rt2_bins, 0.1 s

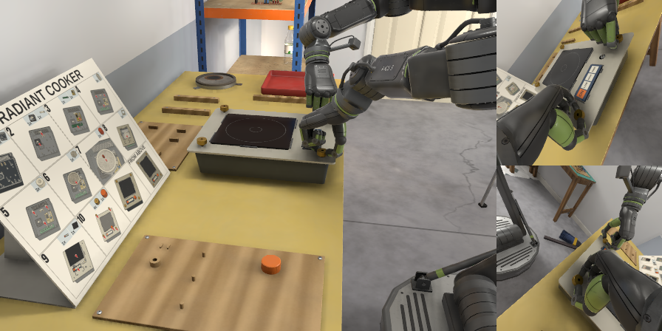R 472 -101 66, 0 0 -100, -28 96 0, 7, tips 16 31 107, 18 61 108, 7 44 65, -10 41 58, -22 41 52. L 469 108 66, -1 2 -100, -83 55 2, 7, tips 18 -31 106, 18 -63 108, 6 -45 65, -10 -42 58, -21 -41 52. Base. Camera 462 985 506, 17 -87 -47, -98 -19 0

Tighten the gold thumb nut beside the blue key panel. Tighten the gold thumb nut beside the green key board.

0 127 128 128 128 128 106 255 128 128 128 128 128 128 128 128 128 128 128 128 128 128 128 129 128 128 127 127 105 255 128 128 128 128 128 128 128 128 128 128 128 128 128 128 128 128 128 128
